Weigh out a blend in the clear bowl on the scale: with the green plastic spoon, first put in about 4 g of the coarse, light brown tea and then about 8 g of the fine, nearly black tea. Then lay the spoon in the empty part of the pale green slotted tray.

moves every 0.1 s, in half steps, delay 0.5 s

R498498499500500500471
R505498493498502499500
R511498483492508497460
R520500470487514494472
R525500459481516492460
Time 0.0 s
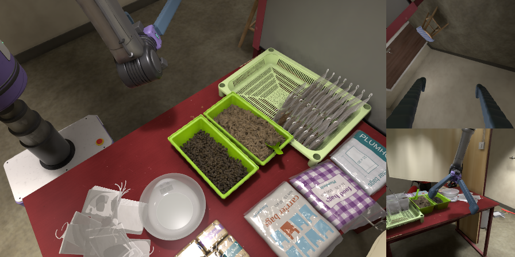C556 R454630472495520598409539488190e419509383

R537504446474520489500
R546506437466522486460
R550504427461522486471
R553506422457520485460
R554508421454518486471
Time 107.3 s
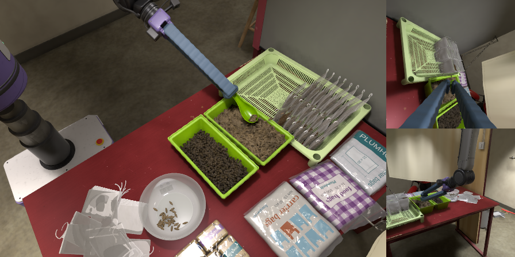C556 R517658389569551448508424436004e424497441

R480488476485502507500
R471484468480502511500
R466482462478502514500
R460482456478506514500
R457484449479508510500
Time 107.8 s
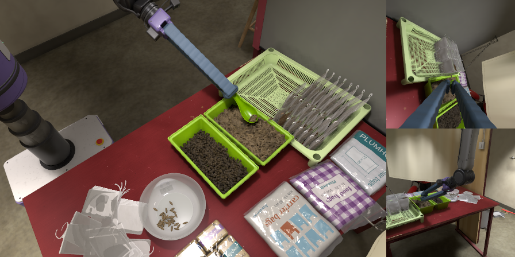C556 R516657388568551447509423437004e424497442

R453490441486512503500
R448494435495514497500
R444498430500516493500
R442500429502518489500
R445500431503520488500
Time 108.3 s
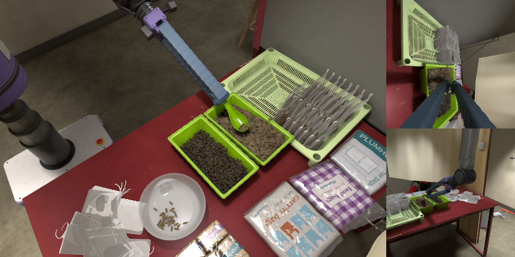C556 R507654377561547437517414452004e423497442

R445500431502520489500
R445498428502520489500
R443498427502518489500
R445498428502518489500
R446498429503518488500
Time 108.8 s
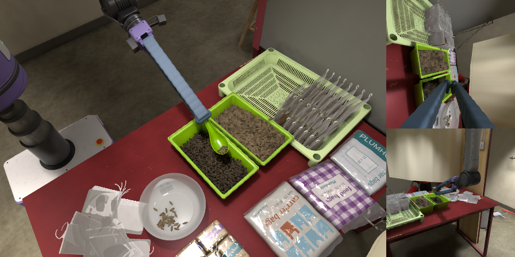C556 R492654359555544428503414450004e425499434

R448498431503518488500
R452500436506518485500
R465500452507518476500
R477500470509516470500
R487502484512512462500
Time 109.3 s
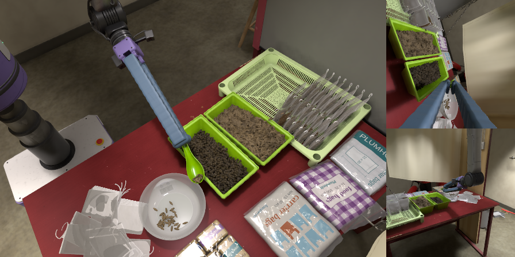C556 R477654339547541422486416448004e426502422

R492502490513512456500
R495504494512512455500
R496504495512512455500
R497504493513512453500
R497504493513510453500
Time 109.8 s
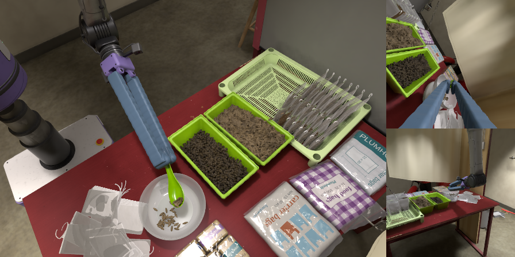C556 R469655328545537418459428445004e426507413

R496504495513510453500
R496504495513512453500
R498504496513512453500
R498506496513512453500
R496504495512510455500
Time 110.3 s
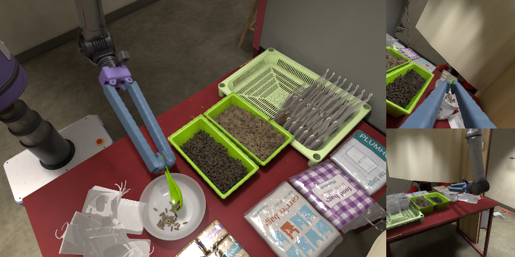C556 R468657326550526417425464444004e430520411

R498504496513510456500
R498504496512510457500
R498504496510508464500
R499500494506504477500
R500496493503502492500
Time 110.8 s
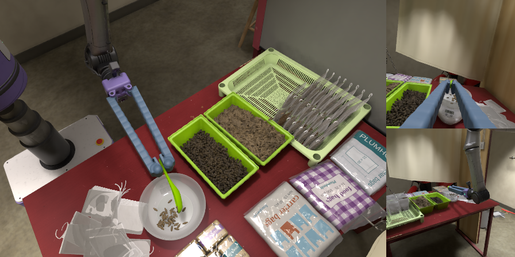C556 R467659325549514414413507451004e432535413

R500490486499498509500
R503484475493496524500
R503480463490494536500
R506480456488494543500
R503484446488494545500
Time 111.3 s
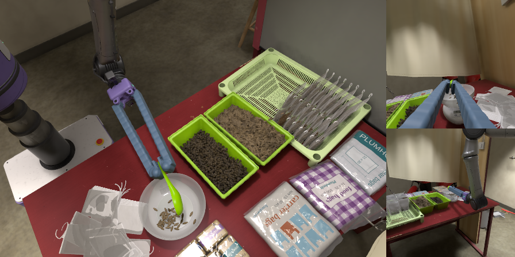C556 R468659324547509412414528457004e433543414

R502490436489496548500
R504494430489496548500
R505498429490496546500
R506498431492496543500
R502498436493496542500
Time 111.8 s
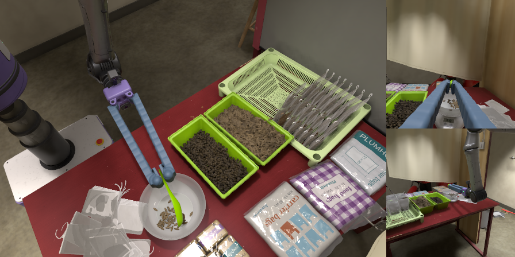C556 R469656312547517413413491451004e430530403

R502498448495498535500
R501500460495498528500
R501498477497498515500
R498498492499500504500
hold
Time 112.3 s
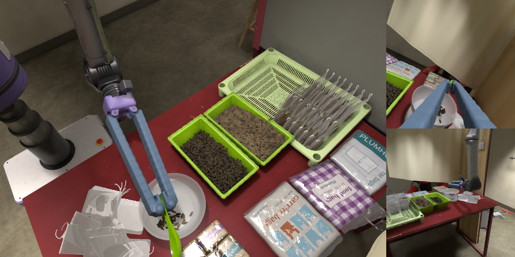C556 R470655295541526413425455451004e424519388

hold
hold
hold
hold
hold
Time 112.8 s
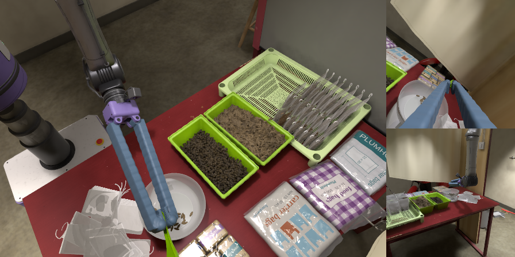C556 R471656289538530412432445452004e422516385

R500498500
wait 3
R498496518501494506500
R497492539503486514500
R498486557504480519500
R500484563504478522500
R500484570504474527500
R501482576504472529500
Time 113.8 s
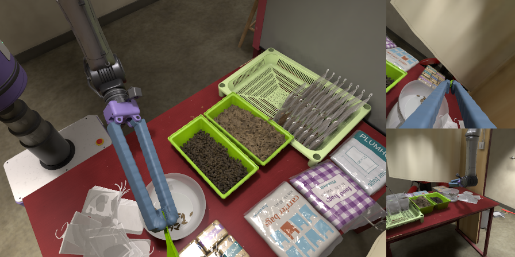C556 R471656290538530412432445452004e422515385

R503482577507472529500
R506480577507472529500
R509480576507470529500
R509480576507470532500
R510478574507470532500
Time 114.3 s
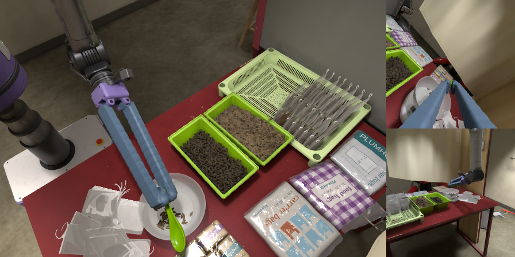C556 R471653307548541422456434439004e418499390

R511480576507470529500
R515484573508472527500
R516488572506474526500
R518492573506476523500
R518498573506478523500
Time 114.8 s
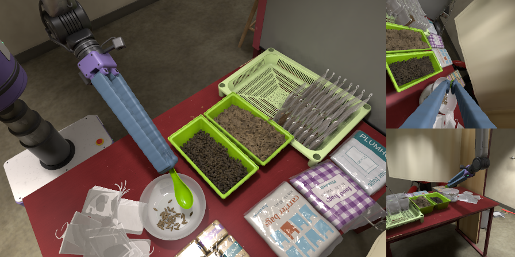C556 R473648328553558438493430429004e408476396

R519500571506478523500
R521500572505478521500
R520504567506480519500
R520508560505480518500
R518518544505484513500
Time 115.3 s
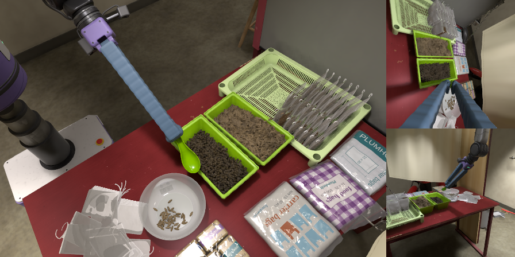C556 R477645348550573453527435429004e400462404

R516528526504490508500
R514542505
R512548493500498500500
R511546488497498498500
R509544487
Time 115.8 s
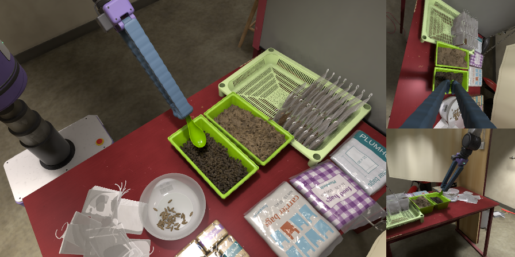C556 R482648366542583464551445434004e399459411

R509540487495500494500
R509534487491500492500
R509530487490500490500
R509526487490500490500
R511522483490500490500
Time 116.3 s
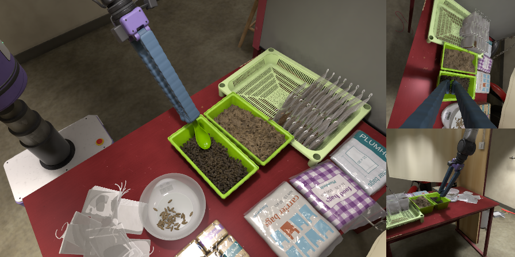C556 R486660367541584466555447436004e407470409

R510518485488500489500
R511514483486500488500
R513512485486500488500
R511512483486500488500
R511512483486500488500
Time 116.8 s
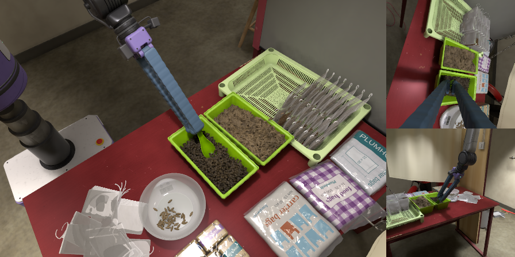C556 R489669363547578460551438440004e415482410

R511506483486500488500
R510500485486500488500
R507488490487500491500
R505480493490500493500
R502472497495502494500
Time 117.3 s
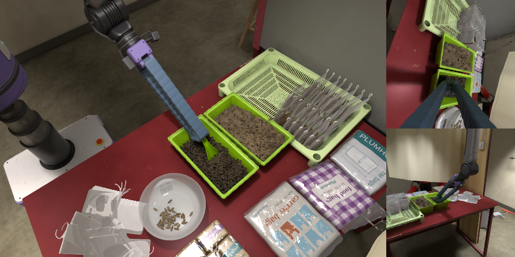C556 R492674358556567450543426449004e422496412

R499466497495502494500
R498458499495500497500
R497452501
R497446498
R495448497498502499500
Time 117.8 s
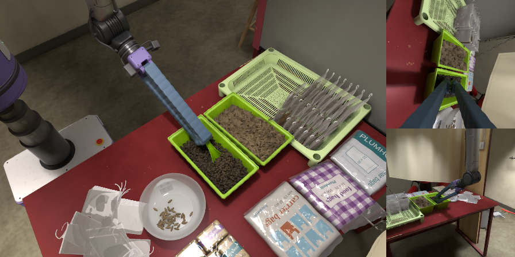C556 R494671356560557444537418456004e425502415

R490458490497506498500
R480470484493510495500
R471480475490514493500
R465490466488516492500
R462496460488518492500
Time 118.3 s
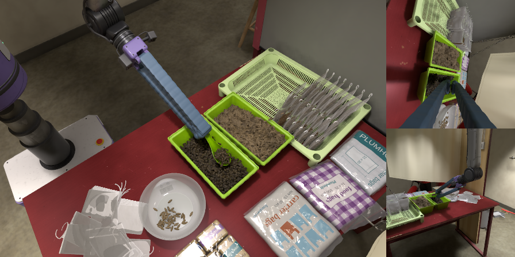C556 R494659356561555443536417458004e421492417

R460498456490520493500
R458498455495522494500
R458498452497524493500
R457498449499524494500
R459498450501522496500
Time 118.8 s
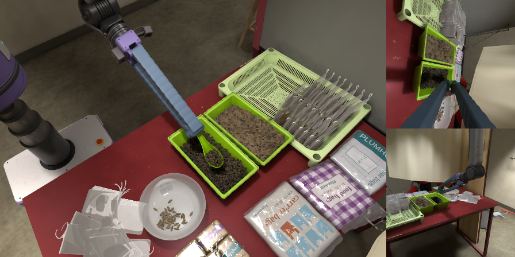C556 R486655349556547432526412460004e423496420

R461498451501522496500
R463498455501520496500
R470498462499516497500
R477498470499514497500
R487498484
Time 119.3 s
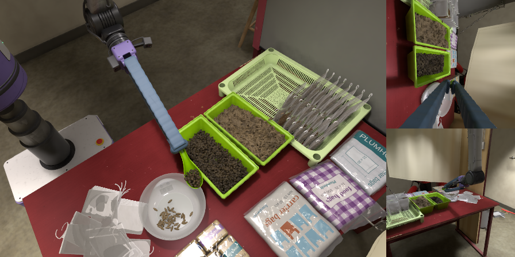C556 R476655337545543422514410459004e425501419

R495498494
R498496499
hold
hold
hold
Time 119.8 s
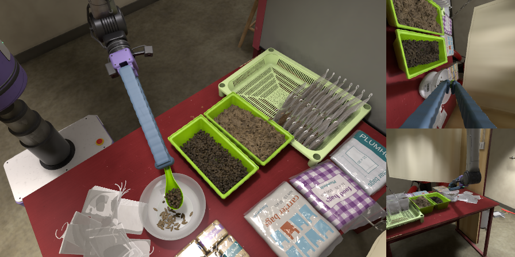C556 R468655327534542416505410457004e425502416

hold
hold
hold
hold
R499498497501500496500
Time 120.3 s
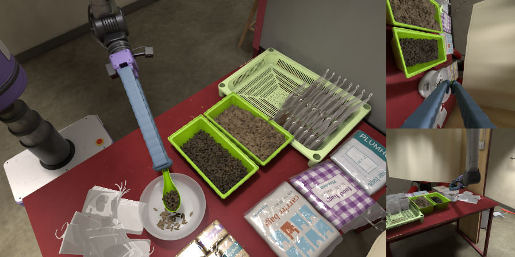C556 R468655327534542416505410457004e425502416

R499500497504502491500
R498500496506502487500
R498500496509504484500
R499502494508504481500
R499502494508504481500
R499502494508504481500
R499500494509504480500
R499502494509504480500
R499502494509504480500
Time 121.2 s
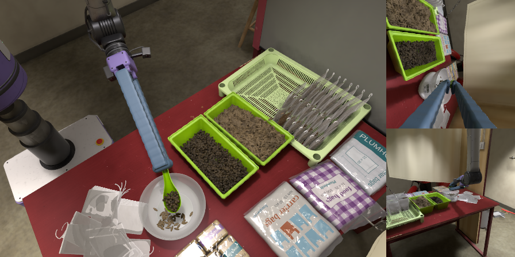C556 R468655326537542417494412453004e425502413

R499502494506504480500
R499500494506504480500
R499500494508504481500
R499502494507504483500
R496502495505504486500
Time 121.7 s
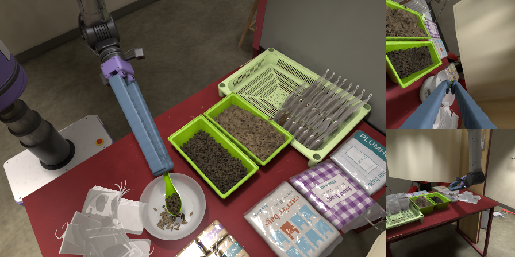C556 R468657324541542419476419446004e425504409

R498500496505502489500
R498498499
hold
hold
hold
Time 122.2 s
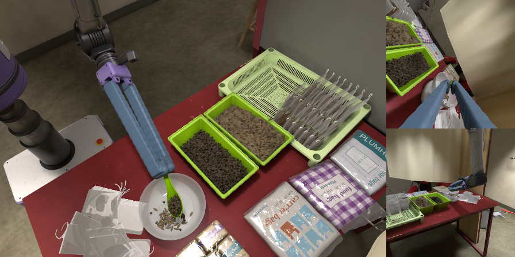C556 R468658323545539420460429442004e426508406

hold
hold
hold
hold
hold
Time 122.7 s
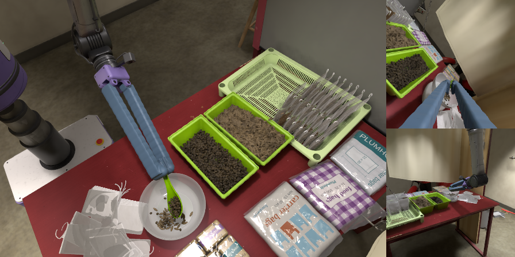C556 R468658323546540420458431441004e425508405

hold
hold
hold
R500498500501500498500
R498498499502502494500
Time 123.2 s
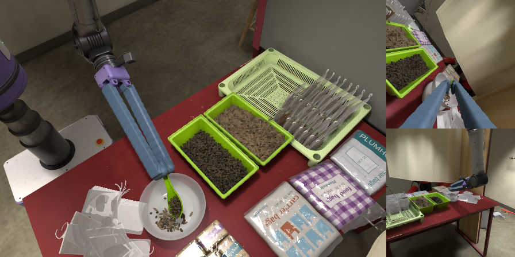C556 R468658323546540420458431441004e425508405

R498498499501504491500
R498498499502504487500
R500500500503504485500
R498500499502502487500
R498498499502502489500
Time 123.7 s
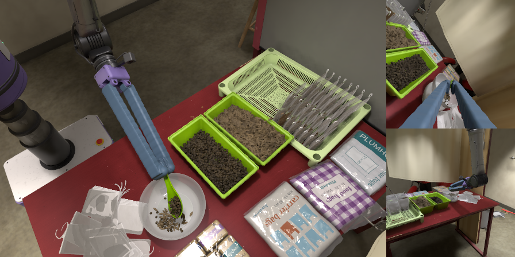C556 R468658323546539420456432441004e425508405

hold
hold
hold
hold
hold
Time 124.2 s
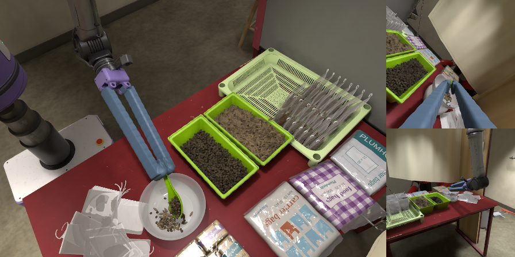C556 R468659323548536420447439441004e427513405

hold
hold
hold
hold
hold
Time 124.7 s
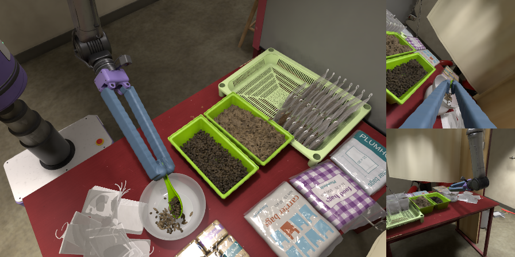C556 R468658323548536420447439441004e427513405

R498498499501502496500
R498498499503502492500
R499500502502502489500
R497500501503502488500
R497498501503504485500
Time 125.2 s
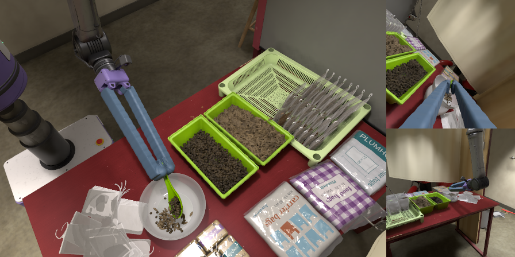C556 R468658323548536420447439441004e427513405

R497498498502504487500
R498500499502502489500
R498498499501502491500
R498496499502502494500
hold
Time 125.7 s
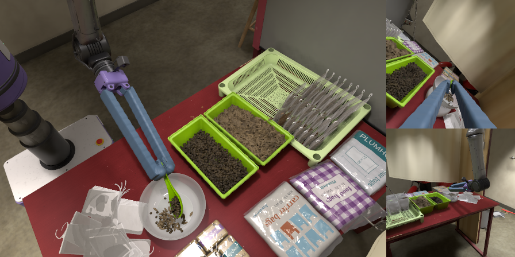C556 R468659323550533419438448441004e428516405

hold
hold
hold
hold
hold
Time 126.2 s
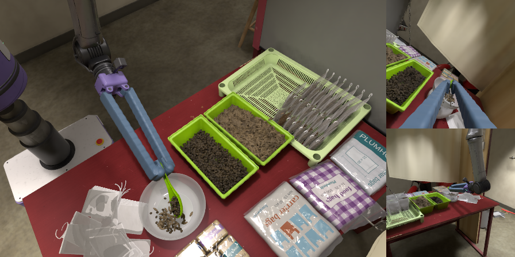C556 R468659323550531419435452441004e428519405

hold
hold
R497498501501500496500
R497498501502502494500
R498500499501502491500
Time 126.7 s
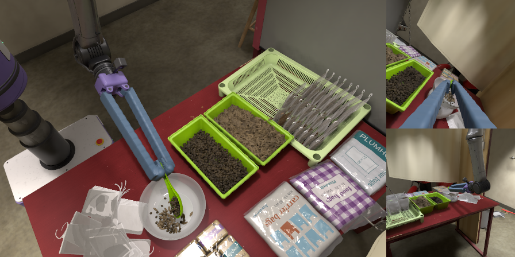C556 R467659323550531419435452441004e428518405

R498500499502502489500
R498498499502502489500
R498498499502502489500
hold
hold
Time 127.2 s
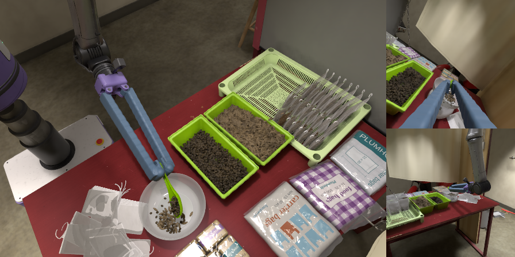C556 R467659323550530419432455441004e429520405

hold
R499498502502502497500
R499498502502502494500
R497496501501502491500
R498498499502504489500
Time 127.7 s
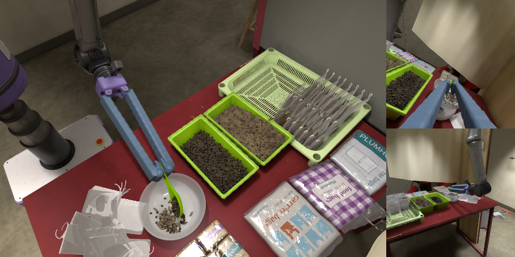C556 R467659323552527419429461442004e429523405

R498498499502504489500
R500498500503502492500
hold
R498496499
hold
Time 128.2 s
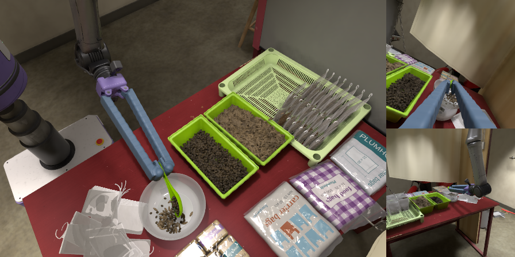C556 R467659323551526418425466443004e430525406

hold
hold
hold
hold
hold
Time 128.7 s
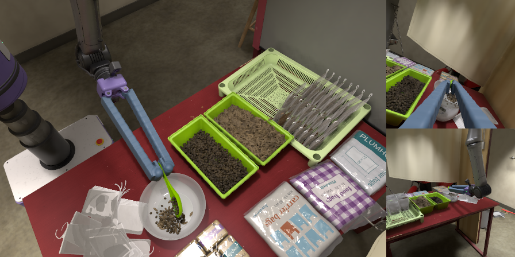C556 R467659323552525418424470443004e430526406

hold
hold
hold
R499496497495498507500
R499494497493496514500
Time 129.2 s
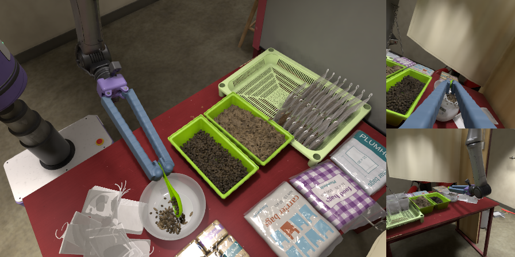C556 R467659323552525418424470443004e430526406

R501492498493496522500
R502492497491496528500
R501492496489494531500
R501490496489492531500
R500490493487492533500
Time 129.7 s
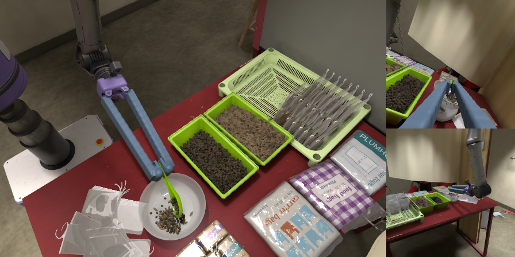C556 R467659323551525418426464443004e430525406

R501492491487494533500
R503492478488498528500
R503494463491500523500
R507496444492502519500
R507498430493504514500
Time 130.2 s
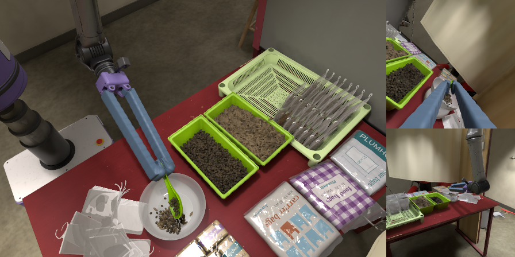C556 R468657322549531418444439444004e428517406

R507500422494506513500
R507498422493508510500
R506498427493508510500
R506498434495506511500
R503500442496504509500
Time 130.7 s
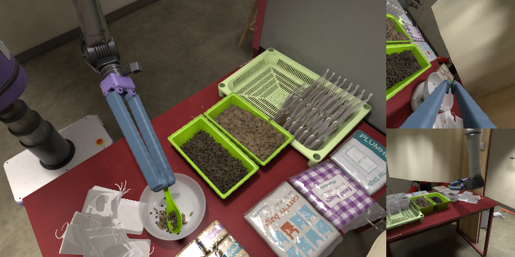C556 R469657310541533415458424451004e426514399

R503498456497502505500
R501498477
R500498493
R498496499500500500500
hold
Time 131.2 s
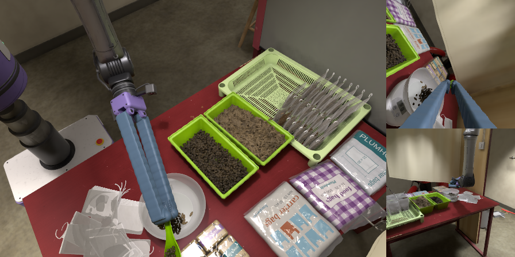C556 R471657291532531410463417458004e424516389

hold
hold
R499496519501498498500
R495494540501496498500
R492494558504494498500
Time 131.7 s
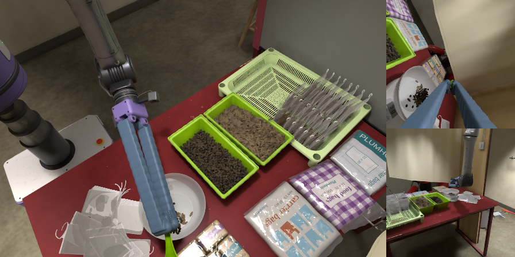C556 R472657288531531410464416459004e423517387

R492494565505494496500
R490492571505494496500
R491492576505494496500
R490494578507494497500
R490494578506494495500
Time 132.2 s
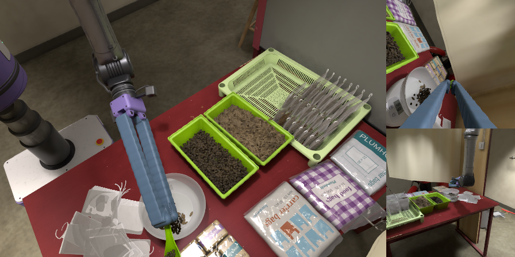C556 R471657295534532412464418456004e424515391

R491494569507496490500
R492494555509498484500
R493498534511502474500
R496500517512506465500
R499506504513510460500
